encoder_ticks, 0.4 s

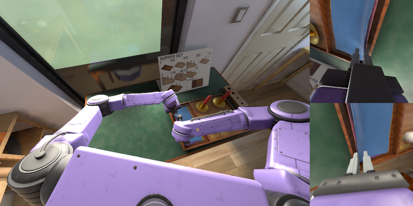R joints 89 33 59 134 31 105 48, 297 -139 50, 13 -29 -95, 40 -86 31, 15. L joints 60 18 97 95 34 84 75, 462 -65 49, 14 -29 -95, -40 86 -32, 15. Torso joints 766. Base. Head 10 58. Camera 118 12 687, 52 9 -85, 17 -99 0
3060,2426,2723,3571,2399,3241,2595,15,2733,2258,3155,3124,2437,3008,2906,15,766,0,0,2048,2160,2707

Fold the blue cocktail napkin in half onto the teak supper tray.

3032,2517,2760,3591,2439,3147,2564,15,2789,2209,3115,3068,2461,3106,2874,15,766,0,0,2048,2159,2707
